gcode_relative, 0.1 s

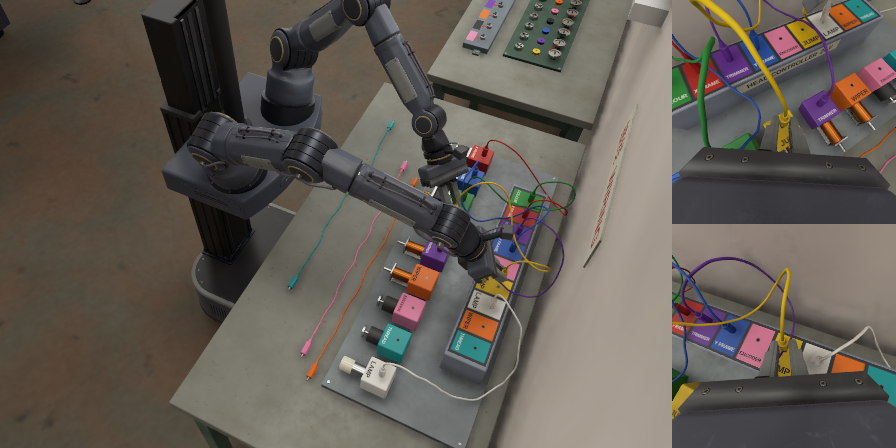R 791 -201 148, 57 26 -78, 42 -91 1, 14. L 632 -43 123, 52 -37 -77, -58 -81 0, 14. Base. Camera 762 -991 1262, -26 54 -80, 90 43 0

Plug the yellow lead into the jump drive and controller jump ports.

T1 G91 G1 X0.4 Y0.1 Z-0.6 A0.1 B-0.1 C0.0 S0.2
T2 G91 G1 X0.0 Y0.0 Z0.0 A0.0 B0.0 C0.0 S0.2
